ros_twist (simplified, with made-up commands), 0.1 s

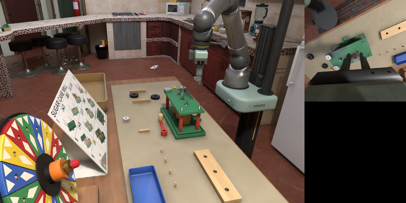R 467 351 265, 0 0 -100, 33 94 0, 28. Base. Camera 854 1173 592, -20 -87 -45, -98 22 1

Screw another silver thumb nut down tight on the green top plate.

twist: {linear: {x: -0.012, y: 0.125, z: -0.055}, angular: {x: -0.02, y: 0.00, z: 1.31}}
gripper: {position: 0.000}
cmd_vel: {linear: {x: 0.000, y: 0.000}, angular: {z: 0.00}}
